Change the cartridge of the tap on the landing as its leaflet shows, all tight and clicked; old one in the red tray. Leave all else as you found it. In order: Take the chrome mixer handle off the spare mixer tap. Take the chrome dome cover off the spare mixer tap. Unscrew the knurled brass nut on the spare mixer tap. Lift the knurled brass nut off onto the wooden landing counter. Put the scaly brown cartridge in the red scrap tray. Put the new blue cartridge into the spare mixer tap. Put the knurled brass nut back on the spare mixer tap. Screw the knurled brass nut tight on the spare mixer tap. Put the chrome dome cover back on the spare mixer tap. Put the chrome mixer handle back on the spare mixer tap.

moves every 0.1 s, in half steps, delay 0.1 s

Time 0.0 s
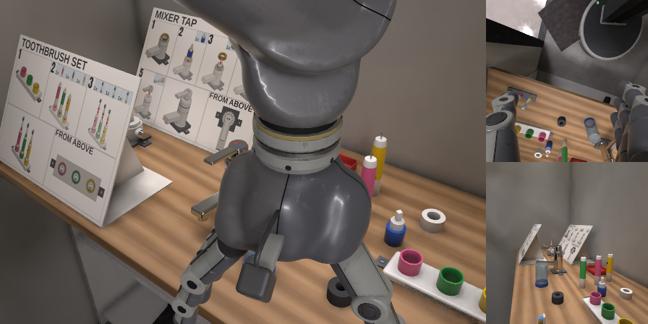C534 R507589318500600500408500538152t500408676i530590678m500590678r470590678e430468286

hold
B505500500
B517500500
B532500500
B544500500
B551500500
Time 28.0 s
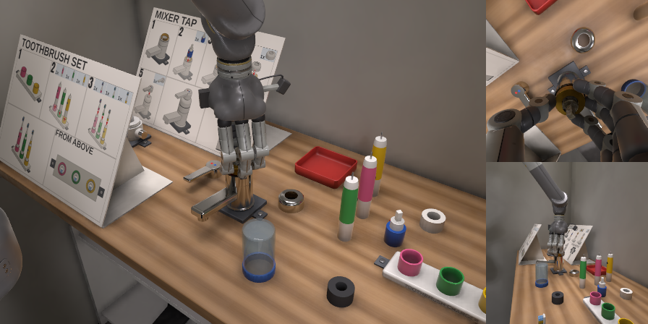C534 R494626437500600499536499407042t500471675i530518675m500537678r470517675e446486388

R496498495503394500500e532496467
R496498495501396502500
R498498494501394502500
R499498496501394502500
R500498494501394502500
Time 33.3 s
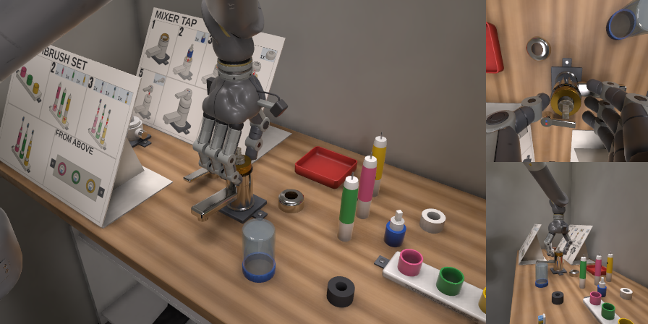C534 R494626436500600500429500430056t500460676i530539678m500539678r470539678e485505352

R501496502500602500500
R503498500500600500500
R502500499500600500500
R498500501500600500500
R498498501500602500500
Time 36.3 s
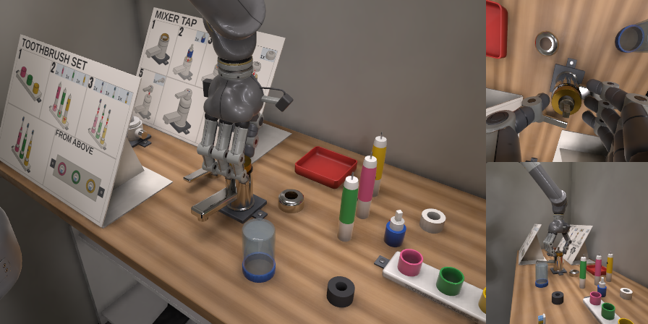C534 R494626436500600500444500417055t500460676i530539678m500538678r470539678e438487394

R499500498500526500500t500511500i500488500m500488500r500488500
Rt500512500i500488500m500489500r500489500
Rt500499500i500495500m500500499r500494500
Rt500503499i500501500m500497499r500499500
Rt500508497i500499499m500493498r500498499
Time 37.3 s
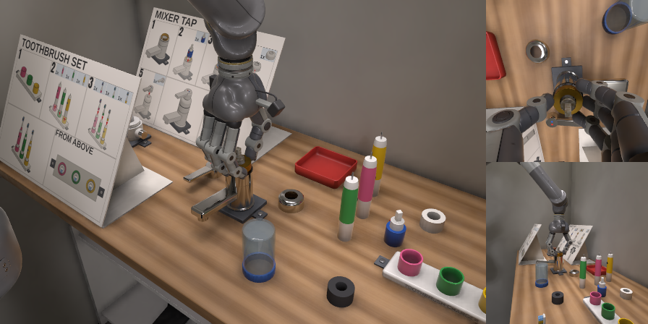C534 R495626437500600500428500430043t500468676i530521676m500534679r470521676e435488397

Ri500498499m500484496r500498499
R502500499i500498500r500498500
hold
R500500500500496500500
R500500500500464500500
R498500501500422500500
R498500501502398499500e532490470
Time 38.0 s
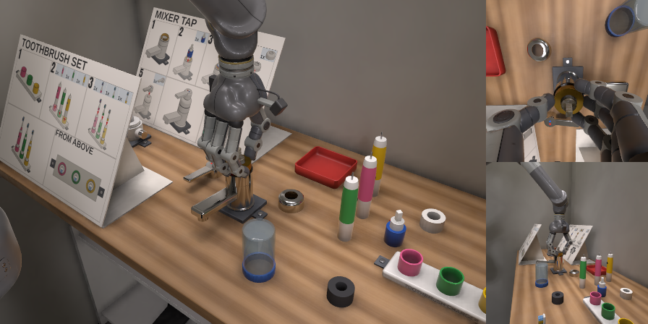C534 R495626437500600500437500422043t500469676i530520676m500535679r470519676e436488397

R498500501502394499500
R497500500500394500500
R497500500500394500500
R497500500501394502500
R497500500501394502500m500482496e534496466
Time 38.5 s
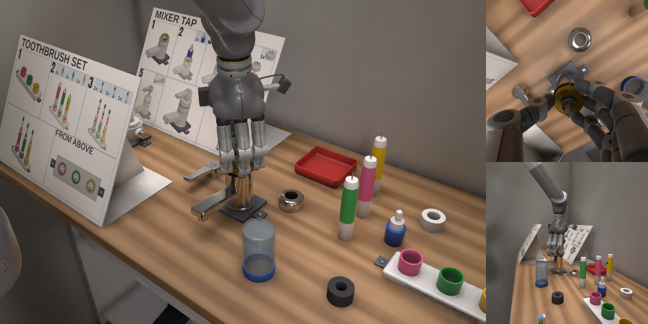C534 R494626437500600499532499405043t500469675i530520676m500535679r470519676e444486390

R499500498501394502500
R497500497501394502500
R497500497500394500500
R499500498500394500500
R500500497501396502500
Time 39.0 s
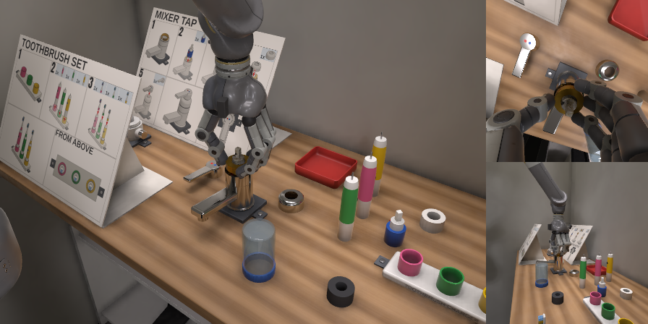C534 R493625436501600500598499478043t500469675i530520676m500535679r470519676e451485382

R500500497501394502500e535506467
R500500497498394501500
R500500497498396501500
R502500499500394503500
R503500497501394502500
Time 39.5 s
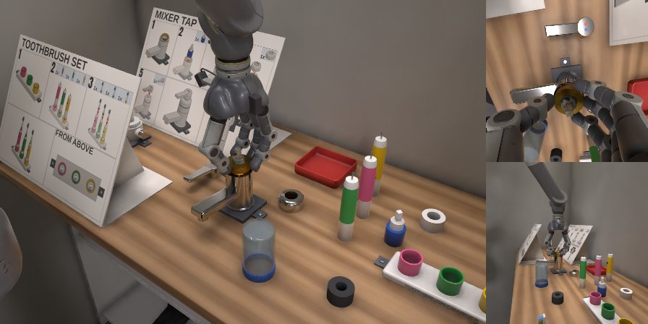C534 R494625436501600500570500572043t500469675i530520676m500535679r470519676e459486374

R502500499500394500500
R502500499500394500500e532514475
R503500500498394501500
R503500500498394501500
R503500500499394498500
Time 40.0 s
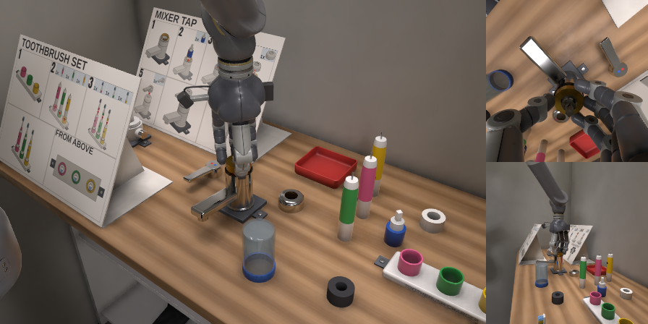C534 R494625435500600500475500597043t500469675i530520676m500535679r470519676e467489367

R501500502499396498500
R501500502500396500500e526520478
R501500502500398500500
R501500502500398500500
R500500503499398498500
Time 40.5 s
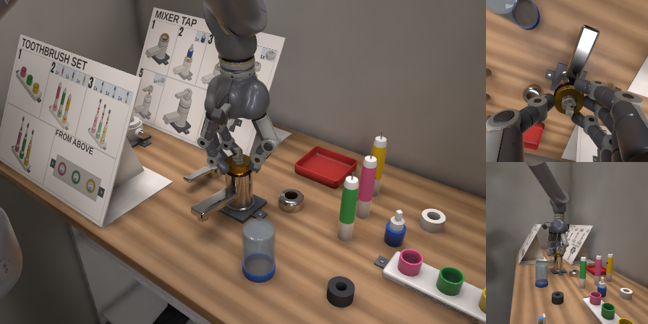C534 R495625436500600500405500530043t500469675i530520676m500535679r470519676e474494362

R500500503499400498500
R500500503500400500500e523518483
R498500501500398500500e539538466
R497502503500396500500e555562450
R498500501502418499500e547558457
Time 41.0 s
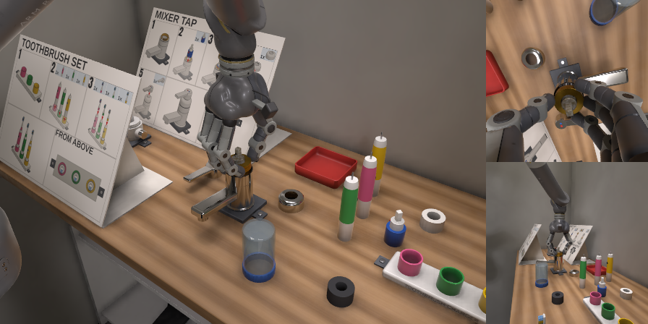C534 R495625437500600499422500438043t500469675i530520676m500535679r470519676e481500356

R500500500502462499500
hold
hold
hold
hold
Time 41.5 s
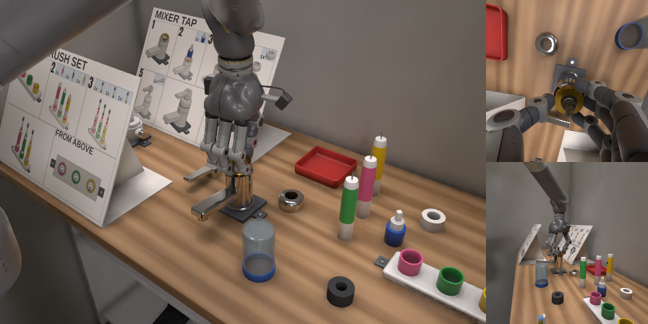C534 R495625437500600500450500414043t500469675i530520676m500535679r470519676e487508351

Rt500506499m500491498
Rt500501500m500499500
Rt500498500i500502500m500501500r500502500
Rt500497500i500503500m500502500r500503500
Rt500496500i500505500m500503500r500505500
Rt500492500i500513501m500507500r500514501
Ri500515501m500506499r500516501
Rt500496500i500512501m500502499
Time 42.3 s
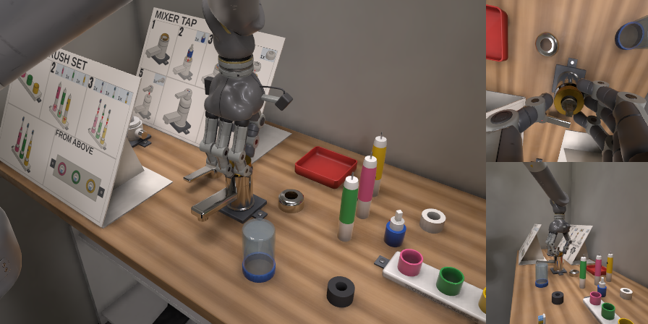C534 R495625437500600500449500414052t500464676i530526677m500540679r470525677e487508351

Rt500498500i500507501m500497499r500507501
Rm500496500
R499498498
R496494495m500498500r500501500
R496492495500522500500e485478505
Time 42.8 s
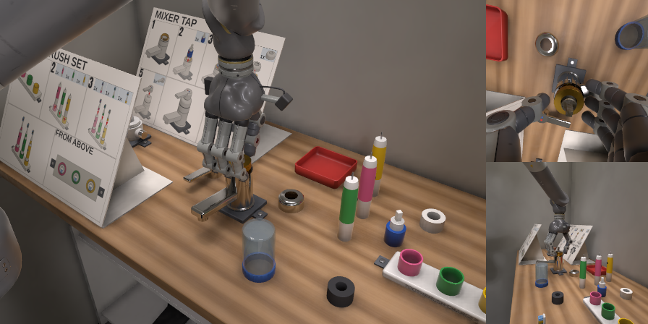C534 R495625437500600500449500414056t500460676i530538678m500539678r470538678e487508351

R497496497500564500500e461452531
R497500500500592500500e451444545
R498498501500600500500e450450546
R502498499500602500500
R503498500500602500500
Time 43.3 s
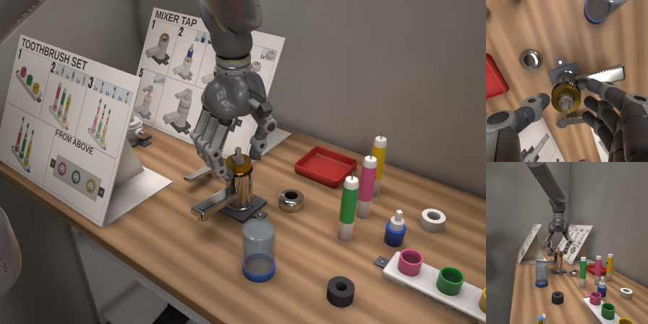C534 R494624436500600500409500459056t500460676i530538678m500539678r470538678e477496358

R500500500501600502500
R500500500500602500500
R500500500500606500500
R498498501500606500500
R500500500500604500500
